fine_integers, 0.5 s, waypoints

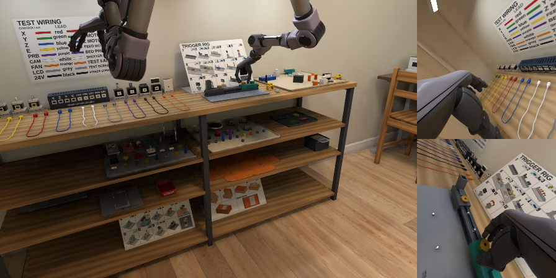R 430 -429 915, -1 -1 -100, 92 40 -1, 33, tips 15 23 124, 23 71 125, 5 71 125, -11 40 66, -27 38 59. L 472 334 1140, 12 23 -97, -62 -74 -25, 96, tips 15 12 123, 26 -105 124, 5 -106 125, -16 -106 122, -40 -102 103. Base. Camera -711 622 1236, 75 -52 -39, -59 -81 -5
42952,-42927,91538,17199,26286,-193,3252,1525,2311,12440,2260,7070,12547,500,7054,12507,-1131,4011,6572,-2707,3773,5920,47221,33411,114050,-27147,9762,-489,9600,1503,1199,12309,2592,-10544,12443,500,-10620,12530,-1612,-10633,12168,-3972,-10202,10318,0,0,0

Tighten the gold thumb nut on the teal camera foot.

43121,-43003,91391,8336,30257,79,3244,1529,2333,12442,2306,6998,12539,500,7093,12507,-1137,4010,6582,-2713,3771,5929,47238,33412,114061,-27145,9763,-494,9600,1500,1194,12310,2592,-10540,12445,500,-10616,12531,-1611,-10632,12169,-3972,-10201,10319,-4,-21,0
